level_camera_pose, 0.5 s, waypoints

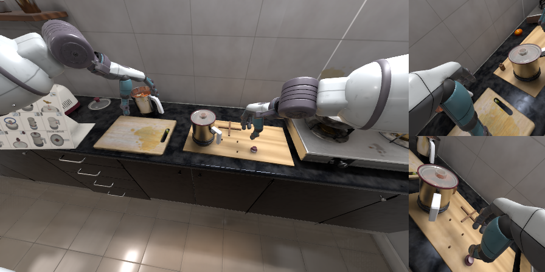R 195 411 416, -1 100 0, -19 0 98, 40, tips 21 28 153, 34 88 154, 9 88 154. L -258 314 486, 0 100 0, -49 0 -87, 119, tips 22 19 149, 30 -134 151, 6 -136 152. Base. Head 10 47. Camera 547, 0 73 68, 100 0 0
R549603354499600500481500598040t500500500i500500500m500500500 L436578371500600500451500413119t500500500i500500500m500500500 B500500500 E500500

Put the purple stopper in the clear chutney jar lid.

R559618351500600500481500598040t500501500i500499500 L436579372500600500451500413119t500499500
